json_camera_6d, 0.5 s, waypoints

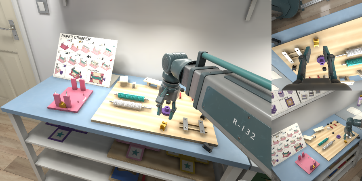R 125 97 685, -5 85 52, -87 -29 39, 39. Base. Camera 529, 5 -85 -52
{"arm": {"position": [0.125, 0.097, 0.685], "rotation": [-0.485, 0.436, -0.758, -0.873, -0.290, 0.392], "gripper": 0.039}, "base": [0.000, 0.000, 0.000]}

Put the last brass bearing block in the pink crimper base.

{"arm": {"position": [0.125, 0.148, 0.716], "rotation": [-0.476, 0.438, -0.763, -0.878, -0.286, 0.384], "gripper": 0.039}, "base": [0.000, 0.000, 0.000]}
